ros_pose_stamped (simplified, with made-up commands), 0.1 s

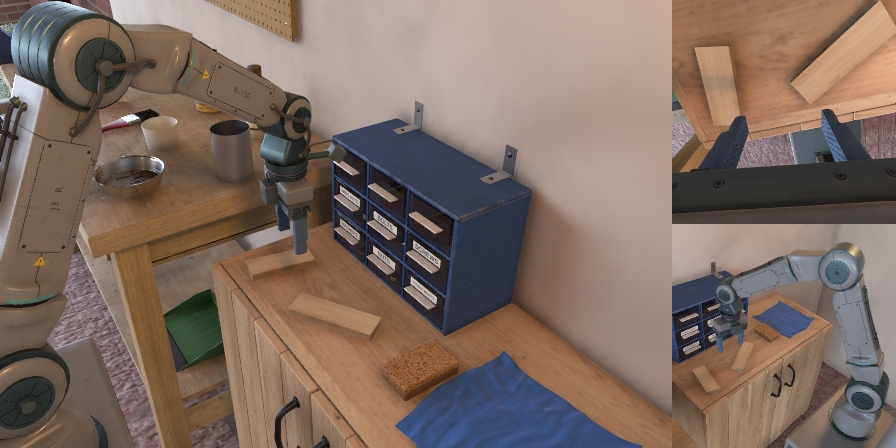R 520 158 139, 0 0 -100, -11 -99 0, 72. Camera 146 -629 716, 43 73 -54, 86 -51 -1
pose: {position: {x: 0.5195, y: 0.1584, z: 0.1389}, orientation: {x: 0.998, y: -0.055, z: 0.002, w: 0.002}}
gripper: {position: 0.0720}

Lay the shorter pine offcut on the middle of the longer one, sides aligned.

pose: {position: {x: 0.5179, y: 0.2050, z: 0.1148}, orientation: {x: 0.998, y: -0.068, z: 0.002, w: -0.002}}
